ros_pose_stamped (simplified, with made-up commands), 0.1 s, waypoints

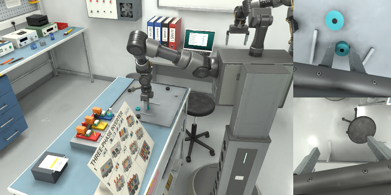R 456 -3 347, 0 0 -100, 0 100 0, 110. L 132 581 24, -1 0 -100, 99 -16 -1, 31. Base. Camera -1118 423 928, 83 10 -55, 11 -99 -3
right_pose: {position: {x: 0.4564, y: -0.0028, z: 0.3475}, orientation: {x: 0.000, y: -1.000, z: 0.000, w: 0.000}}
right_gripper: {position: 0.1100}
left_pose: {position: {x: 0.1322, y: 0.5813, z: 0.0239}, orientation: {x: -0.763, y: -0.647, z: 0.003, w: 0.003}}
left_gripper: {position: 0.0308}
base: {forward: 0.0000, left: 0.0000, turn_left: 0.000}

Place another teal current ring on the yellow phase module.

right_pose: {position: {x: 0.4570, y: -0.0031, z: 0.3475}, orientation: {x: 0.000, y: -1.000, z: 0.000, w: 0.000}}
left_pose: {position: {x: 0.1246, y: 0.5879, z: 0.0486}, orientation: {x: -0.762, y: -0.647, z: 0.003, w: 0.003}}
left_gripper: {position: 0.0001}
base: {forward: 0.0002, left: -0.0001, turn_left: 0.000}
